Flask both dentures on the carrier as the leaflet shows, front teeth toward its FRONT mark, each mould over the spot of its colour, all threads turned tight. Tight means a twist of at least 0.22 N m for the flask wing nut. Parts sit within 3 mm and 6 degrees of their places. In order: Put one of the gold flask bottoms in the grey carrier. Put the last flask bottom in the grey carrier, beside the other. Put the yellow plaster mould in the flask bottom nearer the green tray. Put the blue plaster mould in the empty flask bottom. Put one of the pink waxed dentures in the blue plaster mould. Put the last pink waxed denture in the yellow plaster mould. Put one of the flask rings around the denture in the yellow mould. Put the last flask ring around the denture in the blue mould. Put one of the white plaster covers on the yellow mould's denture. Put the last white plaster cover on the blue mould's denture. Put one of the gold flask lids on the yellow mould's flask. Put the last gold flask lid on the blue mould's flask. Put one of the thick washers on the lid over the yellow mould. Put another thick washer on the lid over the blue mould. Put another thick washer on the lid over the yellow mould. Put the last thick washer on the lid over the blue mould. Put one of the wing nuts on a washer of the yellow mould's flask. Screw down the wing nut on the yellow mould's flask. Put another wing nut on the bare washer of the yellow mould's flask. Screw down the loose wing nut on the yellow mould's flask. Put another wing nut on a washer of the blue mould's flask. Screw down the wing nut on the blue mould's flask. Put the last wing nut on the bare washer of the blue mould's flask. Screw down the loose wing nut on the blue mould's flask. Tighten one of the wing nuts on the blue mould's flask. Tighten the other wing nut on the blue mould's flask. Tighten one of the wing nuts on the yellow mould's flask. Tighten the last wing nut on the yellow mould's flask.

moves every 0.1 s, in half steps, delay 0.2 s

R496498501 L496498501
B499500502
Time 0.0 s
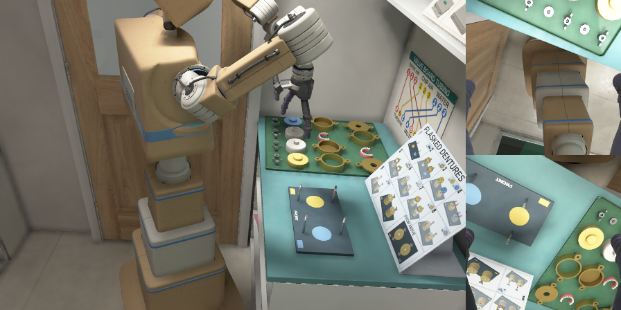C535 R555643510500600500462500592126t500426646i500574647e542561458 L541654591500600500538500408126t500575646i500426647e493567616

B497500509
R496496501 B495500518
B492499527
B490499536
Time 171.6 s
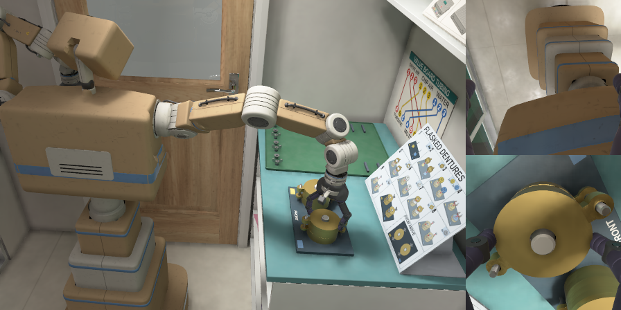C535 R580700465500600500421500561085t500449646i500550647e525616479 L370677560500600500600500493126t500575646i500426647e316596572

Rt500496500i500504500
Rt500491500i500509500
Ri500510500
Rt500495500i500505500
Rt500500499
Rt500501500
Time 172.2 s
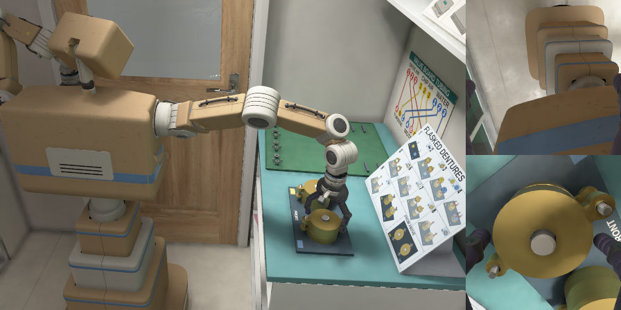C535 R580700466500600500421500561102t500440646i500559647e525616479 L370677560500600500600500493126t500575646i500426647e316596572

hold
R498482500t500513500i500490499
R496456501t500512500i500489500
R490444522i500489500
R482456557t500504500i500488500
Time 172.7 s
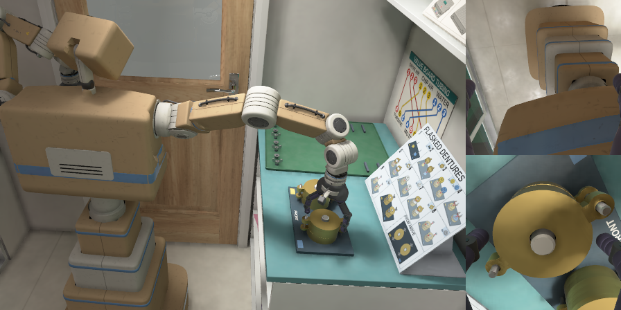C535 R580698466500600500421500561092t500446646i500555647e524614480 L370677559500600500600500493126t500575646i500426647e316596572

R476472587502498500500t500503500i500488500
R474486603t500504500i500488500
R473496607502498500500t500507500i500488500
R471498608t500508500i500488500
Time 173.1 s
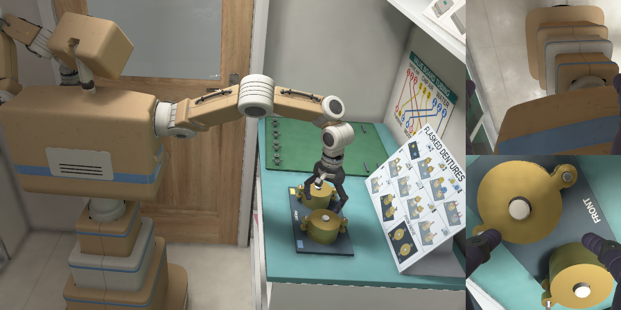C535 R577691476500600500420500561073t500453646i500543647e521608481 L370677560500600500600500493126t500575646i500426647e316596572

R471496608502498500500t500509500i500488500
R472496604t500512500i500495500
R472498604502498500500t500512500i500495500
R471500606502498500500t500508500i500499500
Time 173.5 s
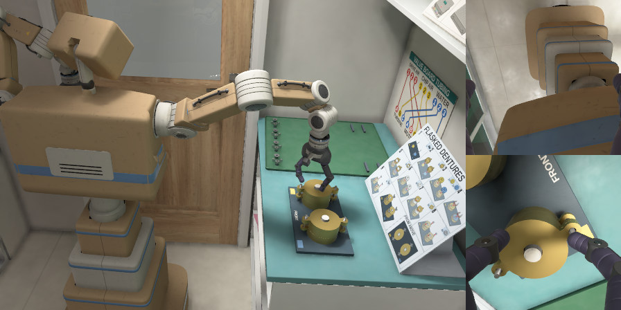C535 R572690499501600500420501560051t500461646i500529647e520605482 L370677560500600500600500493126t500575646i500426647e316596572

R471502606502496500500t500503499i500490498
R472506604t500504500i500498500
R472512604t500506499i500491498
R472518602502498500500t500503501i500503501
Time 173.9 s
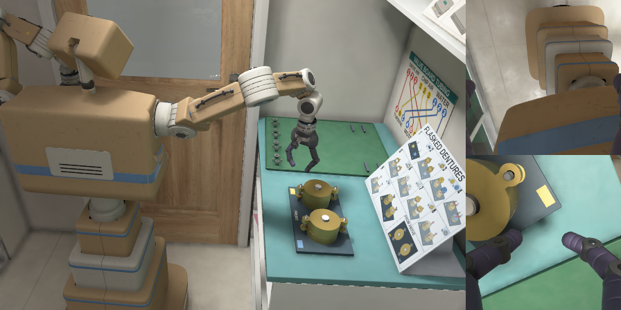C535 R566691522501600499419501558035t500472646i500524647e524605489 L370677560500600500600500493126t500575646i500426647e316596572

R473522600
R472526602502498500500
R475528599502498500500
R476528597502498500500i500501500
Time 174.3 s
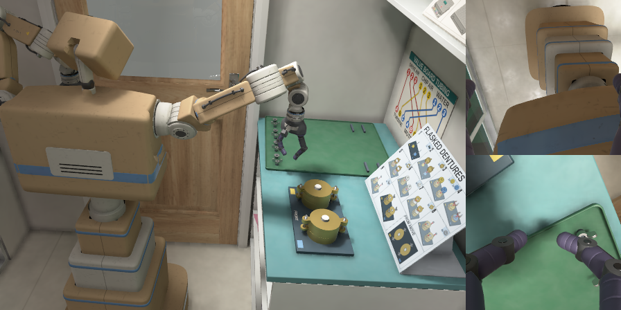C535 R561695544501600499418501557029t500476646i500522646e530609501 L370677560500600500600500493126t500575646i500426647e316595572

R477524583502498500500
R482518564
R487510542
R493502519
